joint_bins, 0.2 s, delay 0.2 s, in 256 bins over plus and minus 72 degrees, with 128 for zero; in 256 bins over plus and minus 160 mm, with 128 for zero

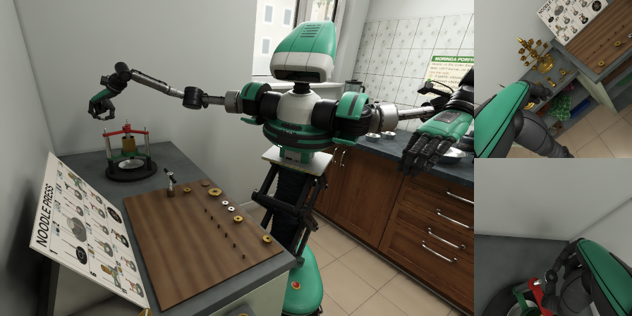R joints 85 74 -51 69 49 -88 45, 516 -657 267, 0 1 -100, 50 -86 0, 10, tips 18 29 107, 18 63 108, 6 45 63, -11 42 56, -22 41 51. L joints 79 123 -48 121 128 -72 -25, 322 411 321, 1 0 -100, -87 50 -1, 96, tips 15 12 123, 21 -106 124, 4 -106 125, -13 -107 122, -28 -104 102. Torso joints 230. Base. Camera 1003 339 539, -77 -51 -39, -57 82 5

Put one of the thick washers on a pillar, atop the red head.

127 129 128 129 129 129 129 0 128 128 128 128 128 128 128 128 128 128 128 128 128 128 128 128 128 128 128 128 128 128 255 128 128 128 128 128 128 128 128 128 128 128 128 128 128 128 128 128 128 128
